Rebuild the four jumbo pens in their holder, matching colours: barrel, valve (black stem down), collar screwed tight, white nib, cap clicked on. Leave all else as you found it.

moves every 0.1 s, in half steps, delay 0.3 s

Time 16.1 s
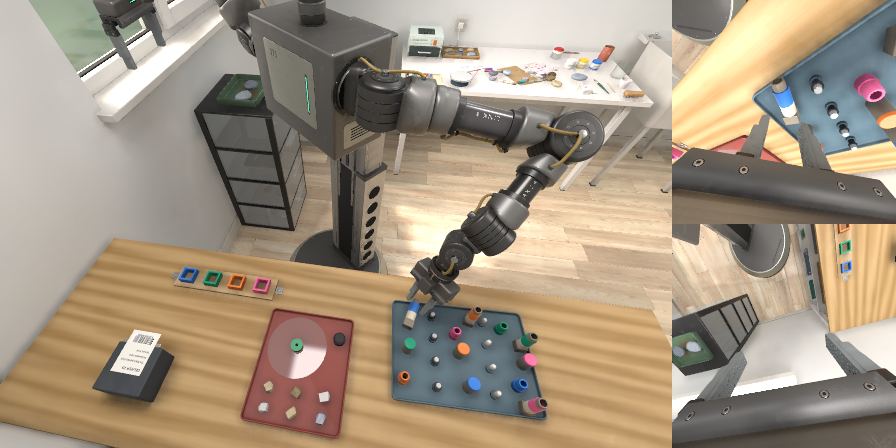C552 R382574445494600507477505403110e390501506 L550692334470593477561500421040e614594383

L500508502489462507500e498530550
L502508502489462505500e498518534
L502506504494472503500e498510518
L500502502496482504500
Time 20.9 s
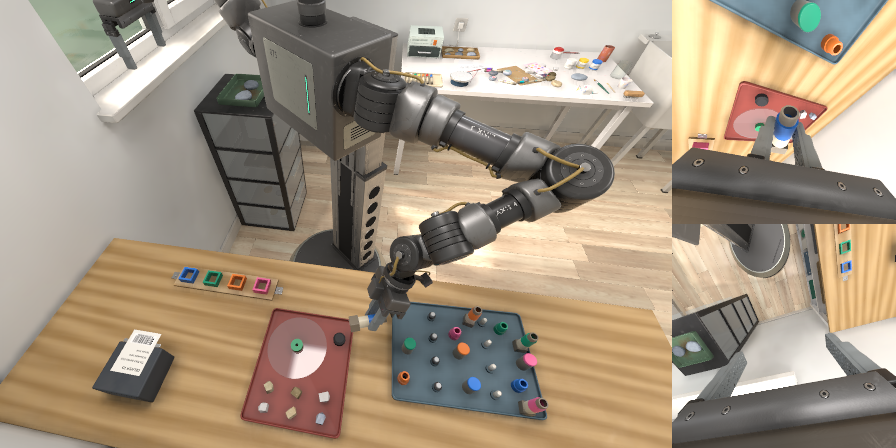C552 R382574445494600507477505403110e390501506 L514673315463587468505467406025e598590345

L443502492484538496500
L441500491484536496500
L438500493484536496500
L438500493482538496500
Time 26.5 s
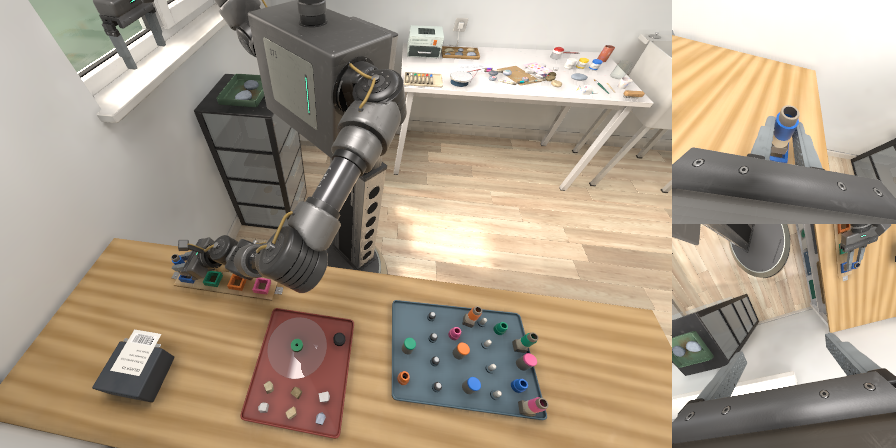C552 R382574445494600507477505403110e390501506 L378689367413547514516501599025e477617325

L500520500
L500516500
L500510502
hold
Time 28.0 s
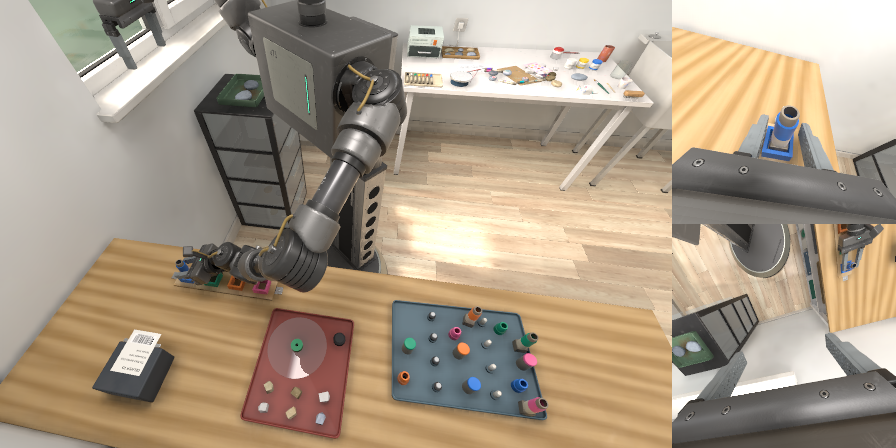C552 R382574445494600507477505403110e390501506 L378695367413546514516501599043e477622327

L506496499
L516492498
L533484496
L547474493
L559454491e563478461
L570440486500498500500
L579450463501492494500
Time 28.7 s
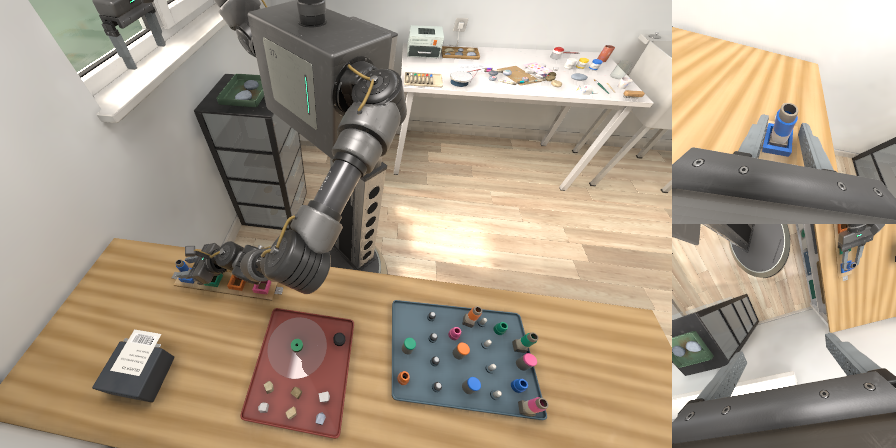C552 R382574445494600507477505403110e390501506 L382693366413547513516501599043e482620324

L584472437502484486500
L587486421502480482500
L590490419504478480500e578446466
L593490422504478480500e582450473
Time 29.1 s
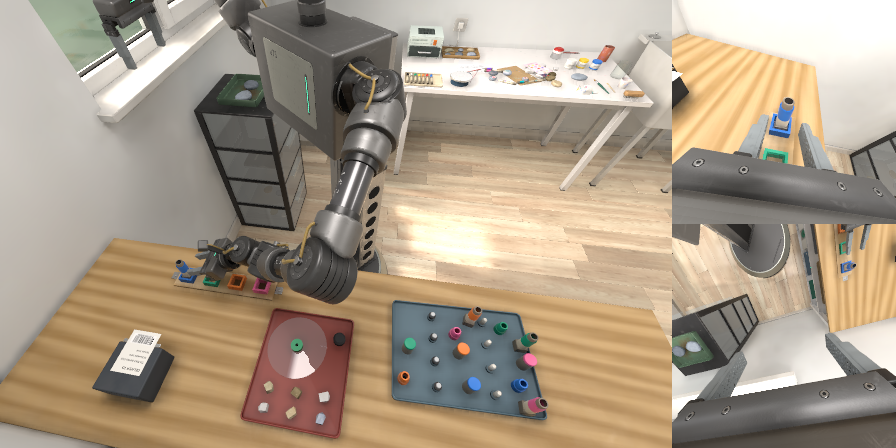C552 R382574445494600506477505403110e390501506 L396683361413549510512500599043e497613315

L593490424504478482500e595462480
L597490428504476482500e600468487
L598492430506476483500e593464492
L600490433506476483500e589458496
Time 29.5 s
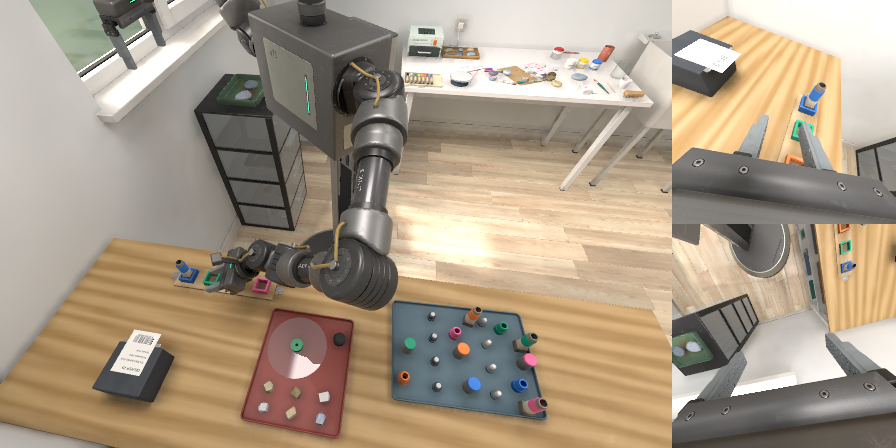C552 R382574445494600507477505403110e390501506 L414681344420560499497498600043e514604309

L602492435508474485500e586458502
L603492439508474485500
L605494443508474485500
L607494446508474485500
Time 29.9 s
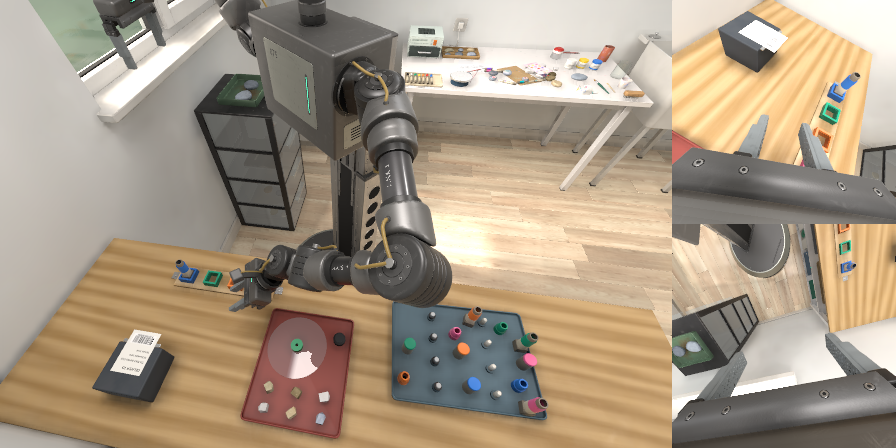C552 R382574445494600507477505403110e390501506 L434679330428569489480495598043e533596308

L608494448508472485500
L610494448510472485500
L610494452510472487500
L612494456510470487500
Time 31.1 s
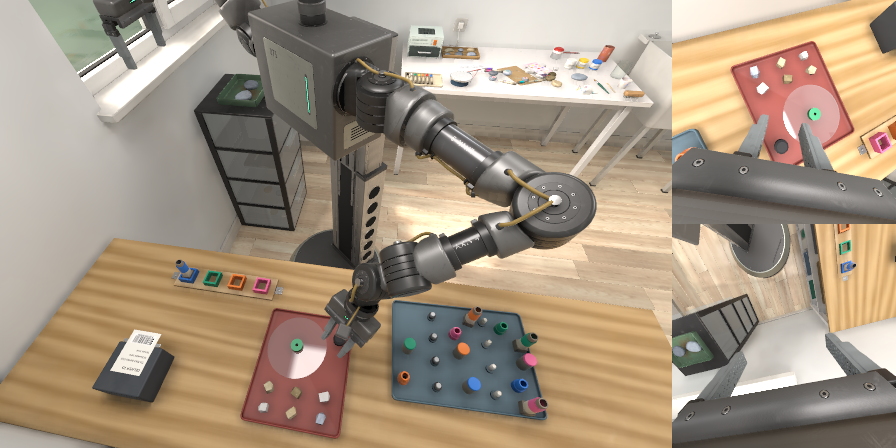C552 R382574445494600507477505403110e390501506 L500676302463588471426491567043e584585329

L620500487513464491500
L620500491513464493500
L619500493513462493500
L617500497513462495500
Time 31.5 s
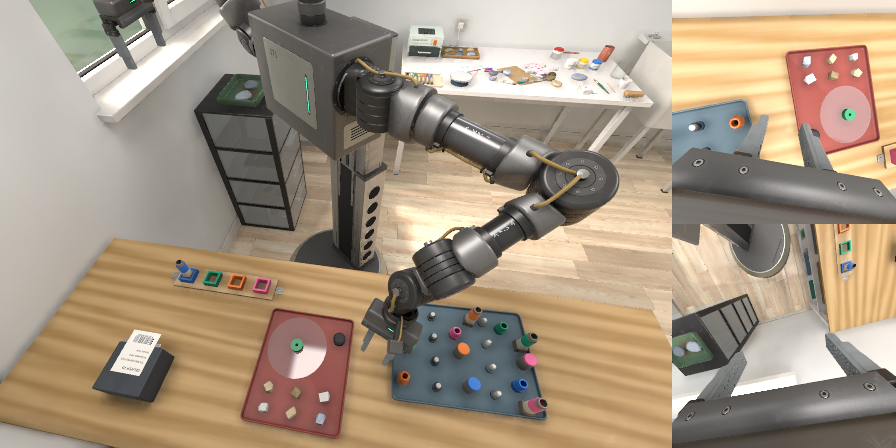C552 R382574445494600507477505403110e390501506 L524676297475592470412491546043e595584340

L615502501513462495500e529496546
L614502505513462495500e525498543
L612502506511460495500e522496539
L606502510510462497500e518492534
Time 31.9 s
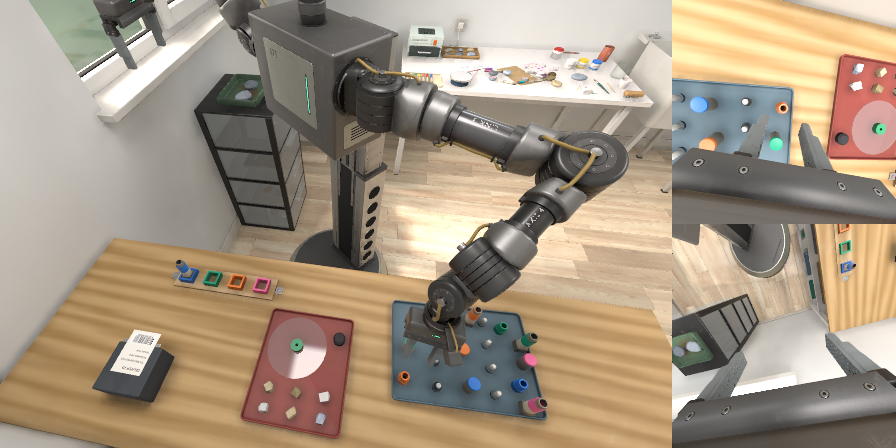C552 R382574445494600507477505403110e390501506 L548676296485595474403491522043e602583350

L603502514512462497500e517492530
L601502517512462497500e513492528
L598502519512460499500e513492526
L594504523512460499500e510496521
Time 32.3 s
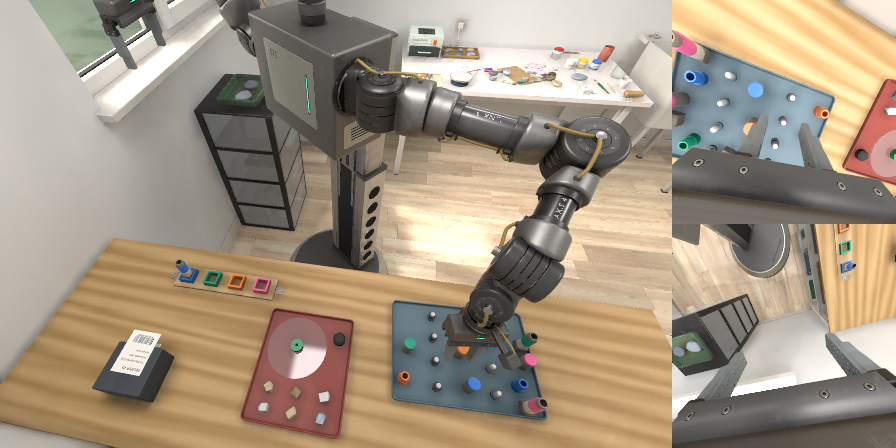C552 R382574445494600507477505403110e390501506 L570676297494598479400492494043e606582358

L592504524512460499500
L587504528510462499500
L585504530510462501500
L583504531510460501500
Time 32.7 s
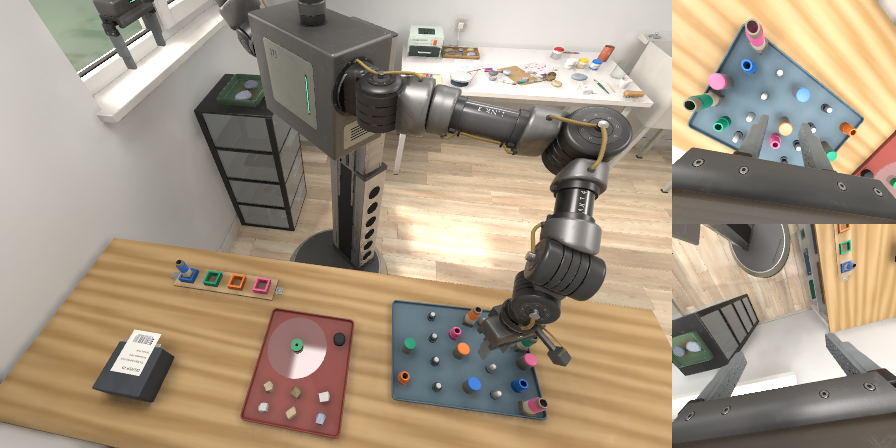C552 R382574445494600507477505403110e390501506 L589677301499599487406495467043e608580362

L579504531512460501500e503506506
L575510533512462503500
L565518529510466503500
L542528521506478501500
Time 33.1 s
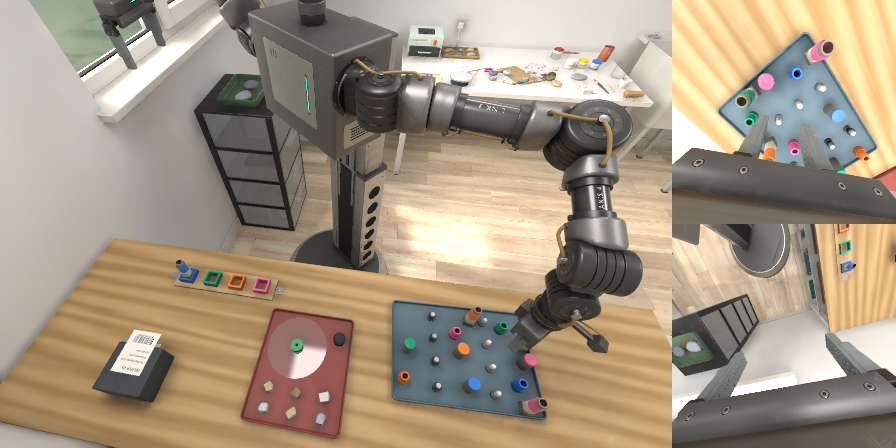C552 R382574445494600506477505403110e390501506 L606678307501600494418497442043e609580365

L515530508
L500522500
L498508498500500500500
hold
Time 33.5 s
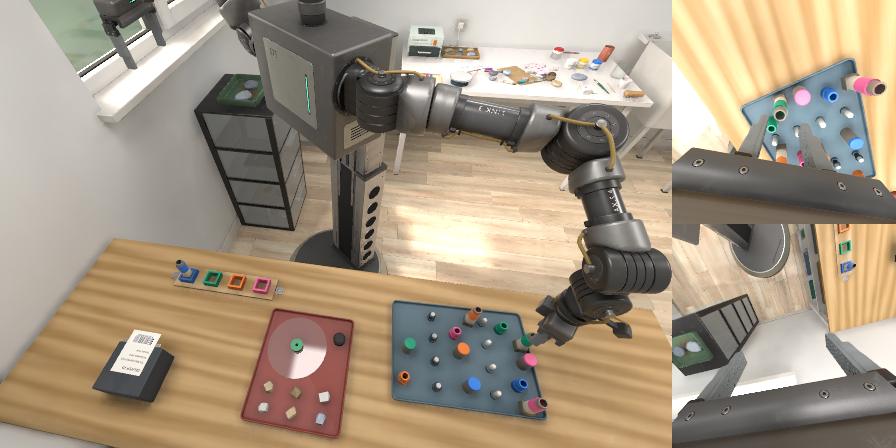C552 R382574445494600506477505403110e390501506 L618682311500600500431500427043e609583364

hold
hold
L502518502
L504538504
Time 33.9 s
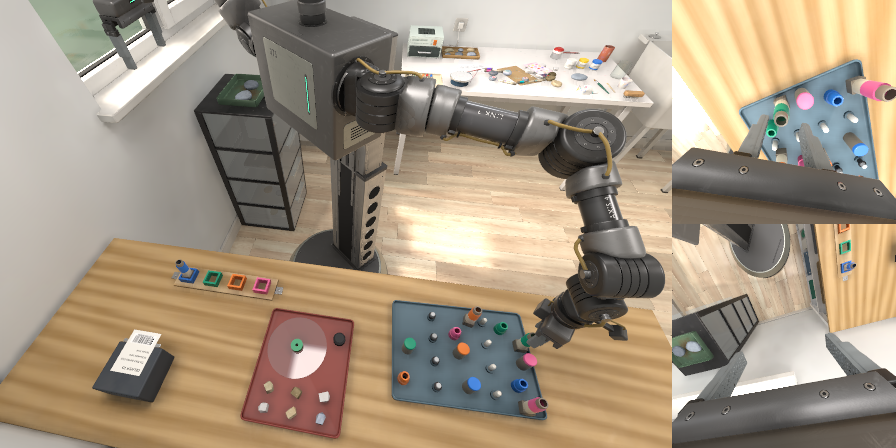C552 R382574445494600507477505403110e390501506 L617684311500600500431500427043e609584364

L504552502
L502548500
L500534500
L498518500
L500508502
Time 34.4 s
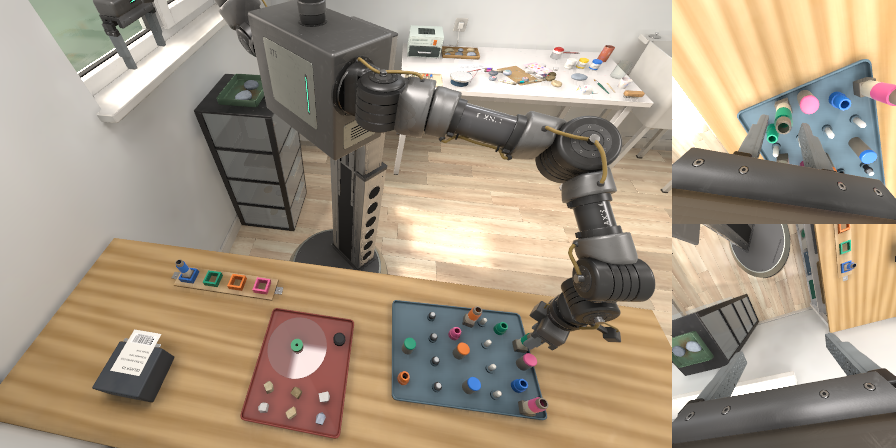C552 R382574445494600507477505403110e390501506 L618691312500600500431500427043e608588362

hold
hold
L500498500500500500460
L500498500500500500460
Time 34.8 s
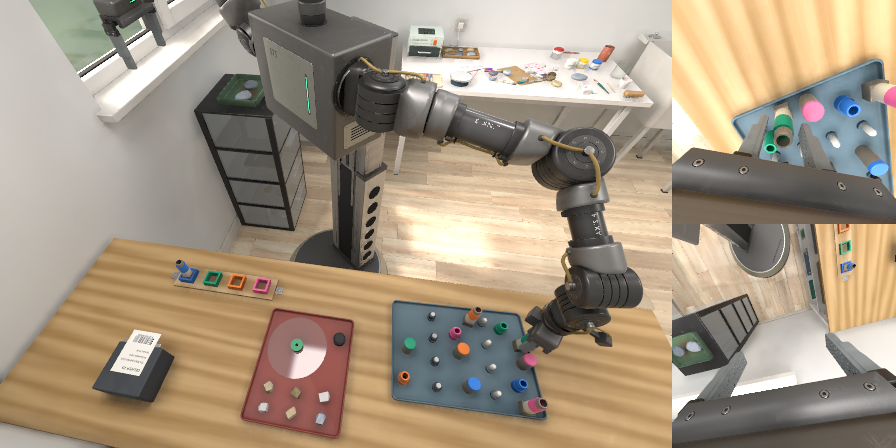C552 R382574445494600506477505403110e390501506 L618695312500600500431500427043e607590361

L500500500500500500460
hold
hold
hold
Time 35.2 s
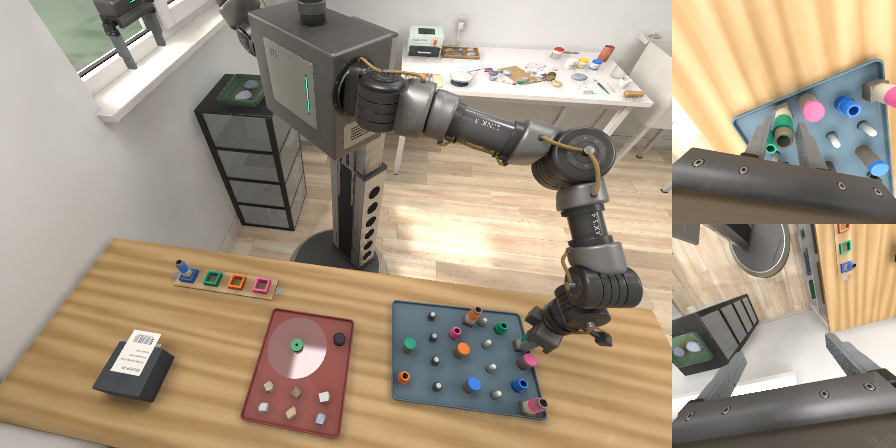C552 R382574445494600507477505403110e390501506 L618695312500600500431500427025e607590361

L500478500e505494511
L500452500
L500420502
L498398502
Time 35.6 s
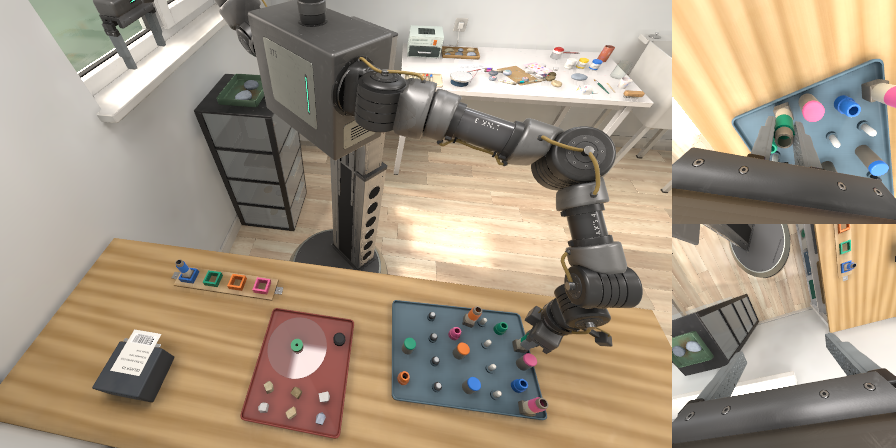C552 R382574445494600507477505403110e390501506 L618694311500600500431500427025e608589362

L498392504
L490402503
L461434510e502452516
L426464516e504470519
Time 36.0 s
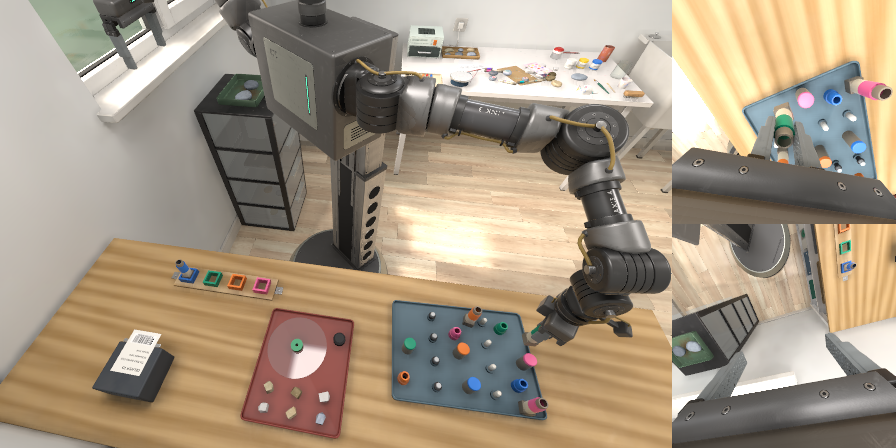C552 R382574445494600507477505403110e390501505 L618676312500600500431500427025e610579366

L397488523
L385498523e501490506
L380504527e495482491
L380506527e492488481
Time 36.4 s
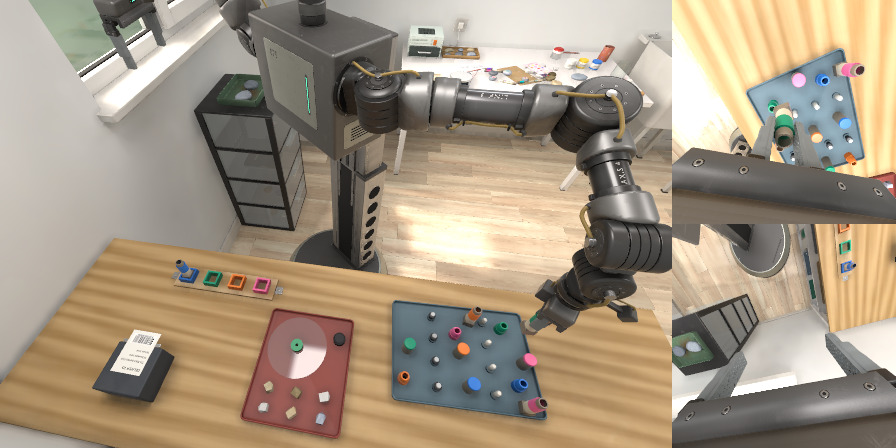C552 R382574445494600507477505403110e390500505 L605666315500600500431500427025e611572370

L378506527e491504473
L380506527e488514462
L380504527e483516452
L380504525e473516437
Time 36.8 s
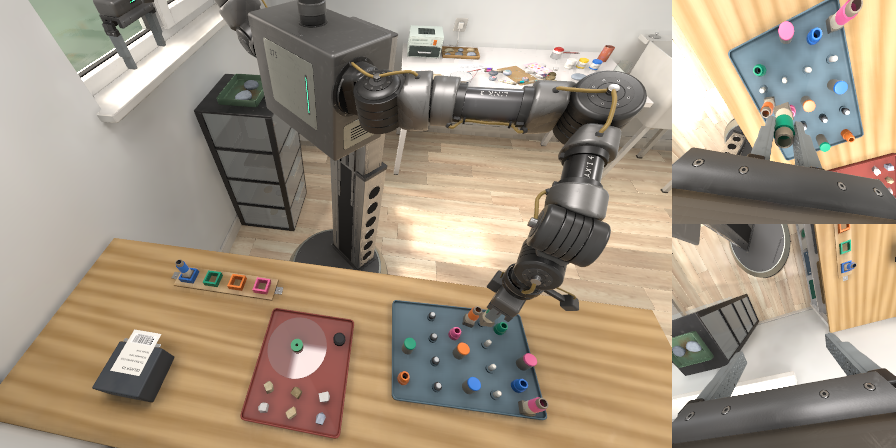C552 R382574445494600507477505403110e390501506 L582667320500600500431500427025e609570367

L381504523e461506421
L381504521e446504407
L378506514
L379506507
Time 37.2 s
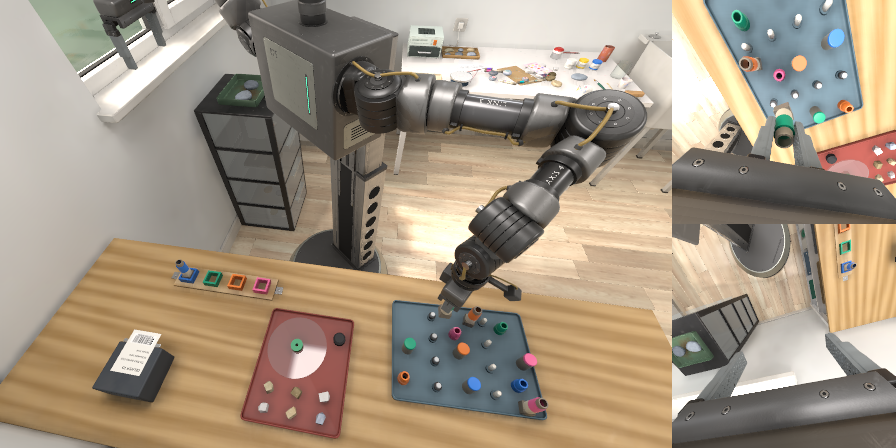C552 R382574445494600507477505403110e390501506 L558668326500600500431500427025e604573355

L378504494
L381506489
L378506492
L379506501
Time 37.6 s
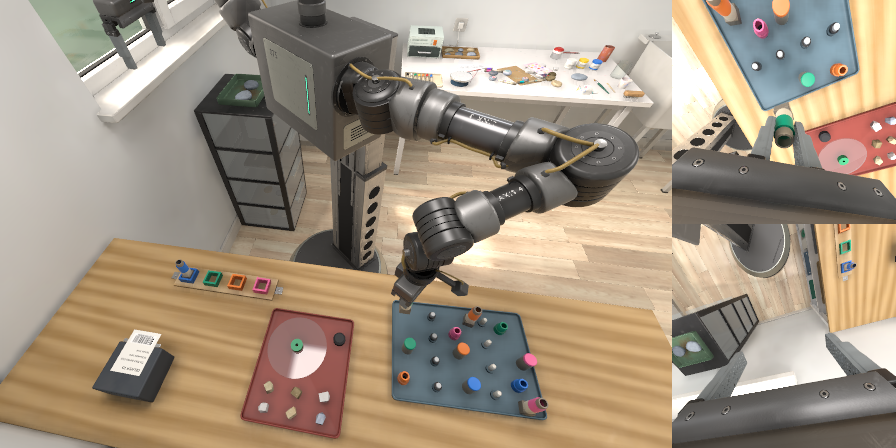C552 R382574445494600507477505403110e390501506 L534669328500600500431500427025e590578335

L380508513e374538422
L379508521e365522429
L382508531e356506438
L385508539e349492449
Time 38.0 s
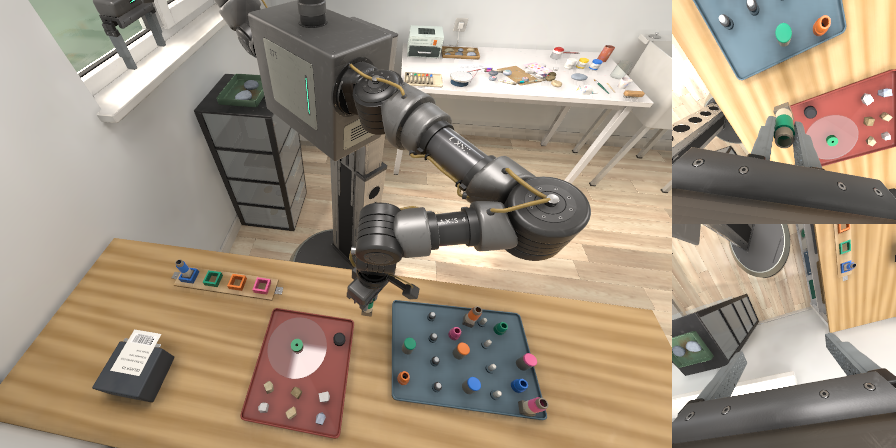C552 R382574445494600507477505403110e390501505 L510671328500600500431500427025e567587318

L390508548e341480462
L391508554e338470474
L393510558e332464487
L393510556e339468504
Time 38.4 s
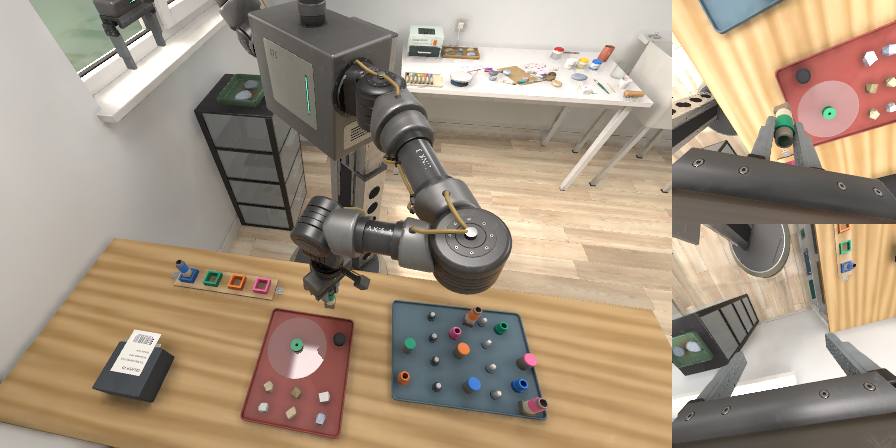C552 R382574445494600507477505403110e390501505 L487673335500600500431500427025e536586307

L390508550e349482517
L388510544
L387510536
L384510529
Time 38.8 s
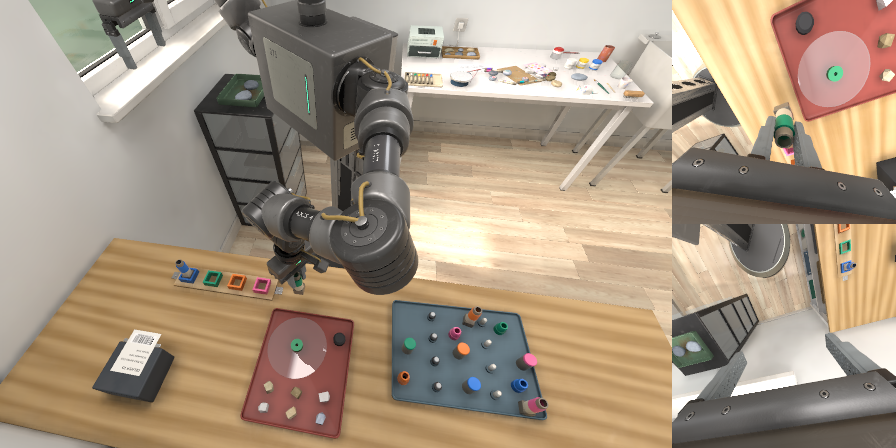C552 R382574445494600507477505403110e390501505 L465675347500600500431500427025e504580308

L382508525
L380510527
L382510527e404504552
L382510527
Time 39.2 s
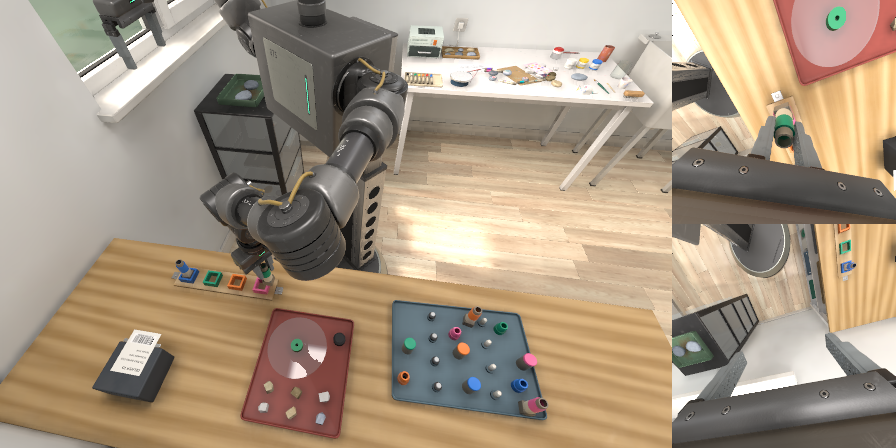C552 R382574445494600507477505403110e390501505 L442677353500600500431500427025e481582315

L382508525
L386510526
L397512523
L413518518
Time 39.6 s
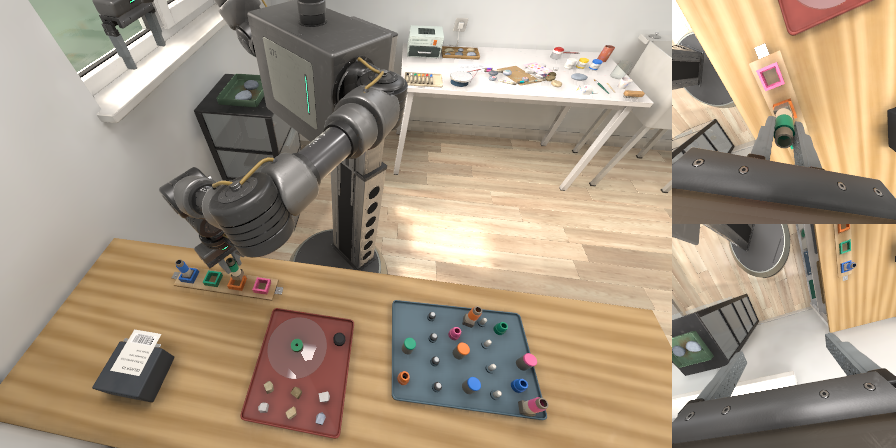C552 R382574445494600507477505403110e390501505 L419679359500600500431500427025e463584327

L442524512
L469526505
L492520501
L500512500
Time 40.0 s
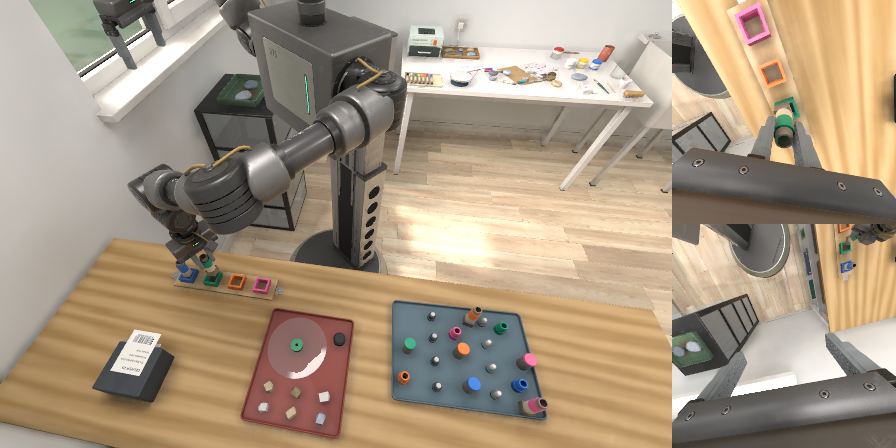C552 R382574445494600507477505403110e390501505 L401682363500600500431500427025e450587339

hold
hold
L500500500
hold
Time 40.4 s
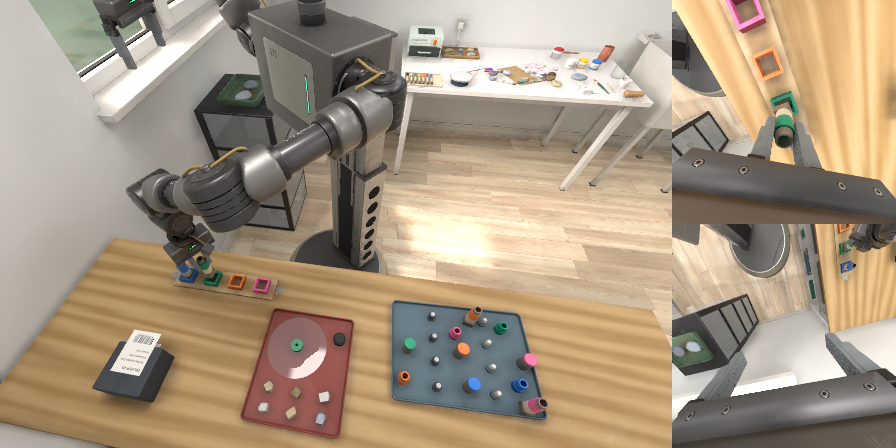C552 R382574445494600507477505403110e390501506 L400685364500600500431500427025e449589340

hold
L500510498
L500520496
L500528496
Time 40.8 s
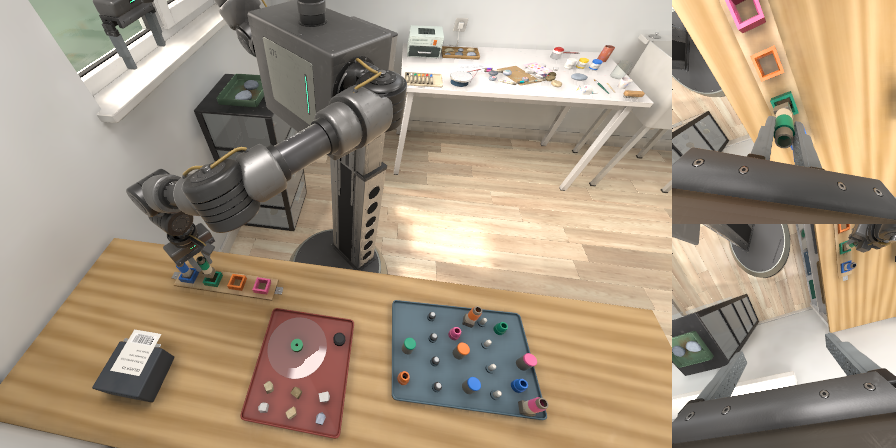C552 R382574445494600507477505403110e390501506 L400685364500600500431500427025e449589340

L500528498
L500528500
L500524500
L500518500
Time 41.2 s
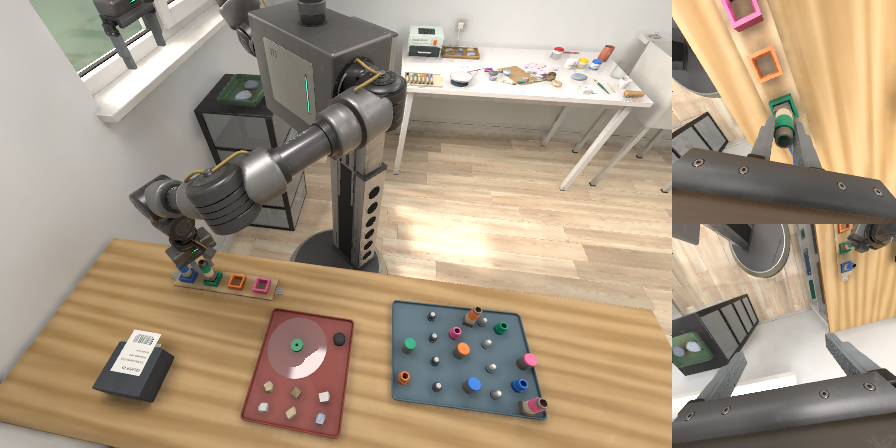C552 R382574445494600507477505403110e390501506 L400690363500600500431500427025e449593341

L500510500
hold
hold
L502502500500500498518
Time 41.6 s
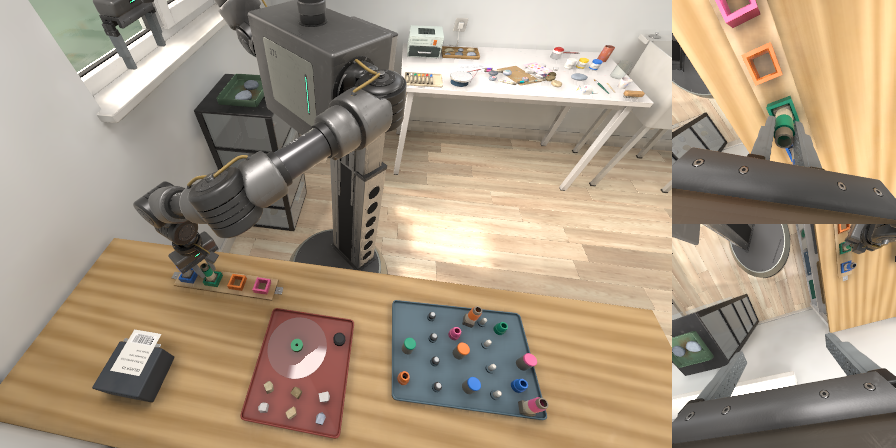C552 R382574445494600507477505403110e390501506 L400694363500600500431500427025e449595341

hold
hold
hold
hold
hold
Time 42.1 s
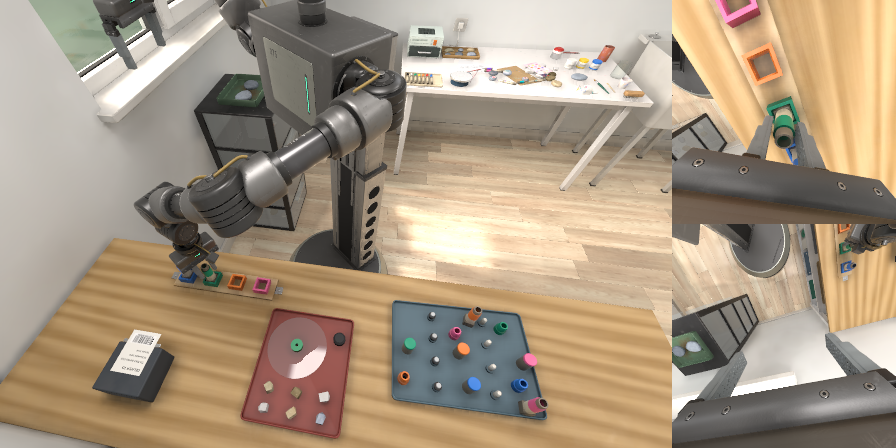C552 R382574445494600507477505403110e390501506 L400694363500600500431500427043e449596342

L500478500e500476496
L500456500
L502432498
L512426499
L541438493
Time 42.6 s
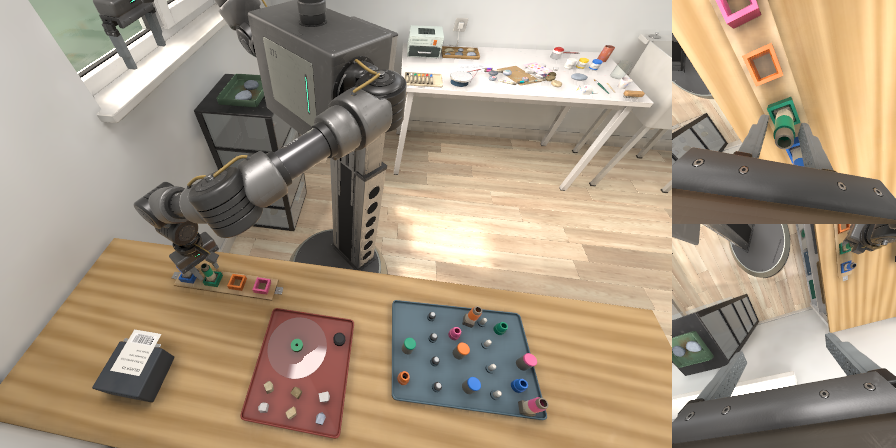C552 R382574445494600507477505403110e390501506 L400692363500600500431500427043e449592341

L576464488
L605486482
L613496480
L619502479e581496439
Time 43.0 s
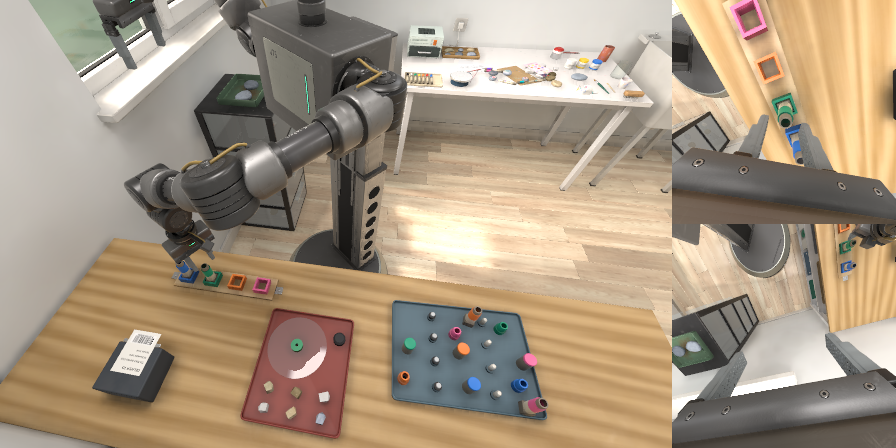C552 R382574446494600506477505403110e390501506 L405679362500600500431500427043e455584334

Re496498500 L617502481e585496445
Re498502500 L617500483e586496449
L617502483e588500453
L619500481
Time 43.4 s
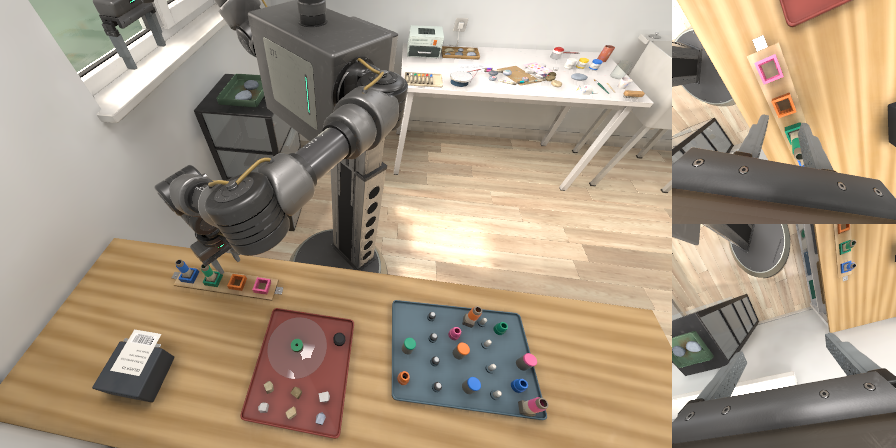C552 R382574445494600507477505403110e389500505 L427678358500600500431500427043e471583321

L617500479
L614500470
L611502460
L605500447
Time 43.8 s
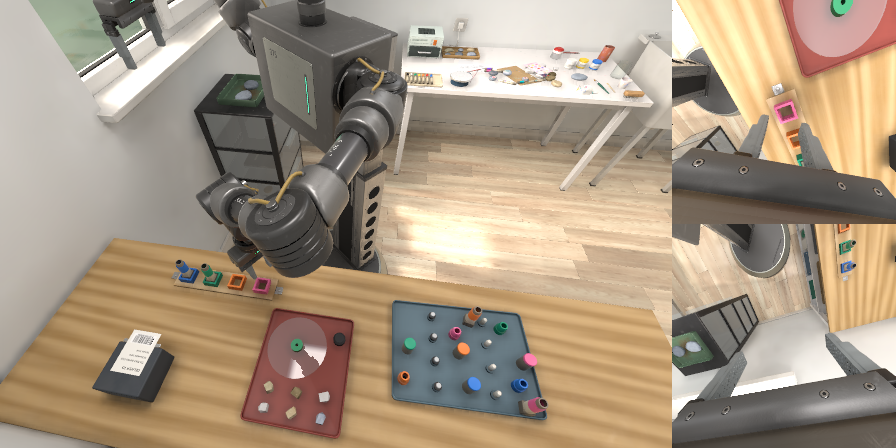C552 R382574445494600506477505403110e390501505 L451678354500600500431500427043e489584312

L601500439
L600500435e643494496
L603502439e646494506
L605500447e645496518
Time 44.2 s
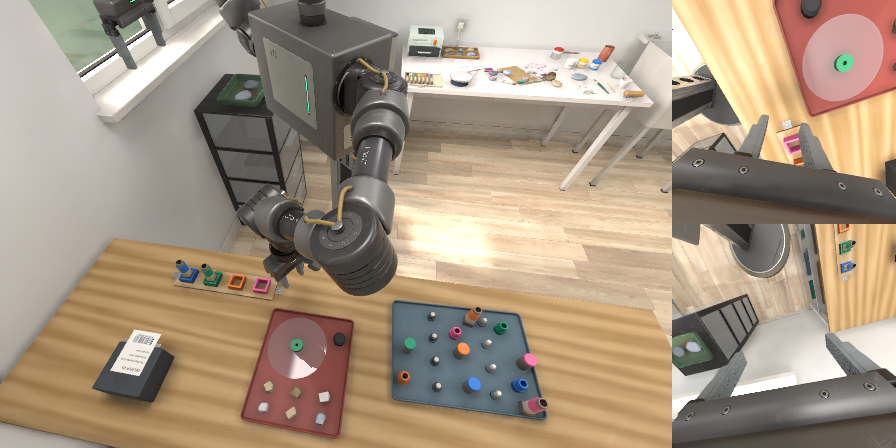C552 R382574445494600506477505403110e390501506 L472678345500600500431500427043e515584306

L608500456e648502529
L613500464e648502541
L614500472
L615500481
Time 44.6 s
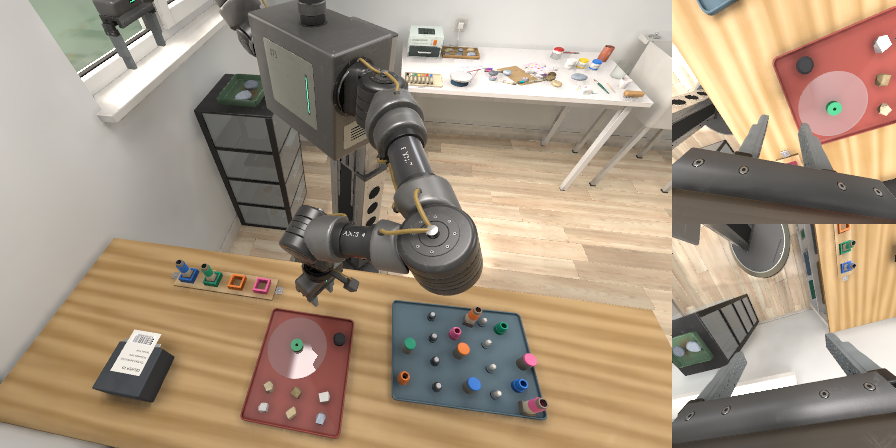C552 R382574445494600507477505403110e389501505 L493679333500600500431500427043e545583309

L618500489
L617500499
L618500509500500500500
L617500519
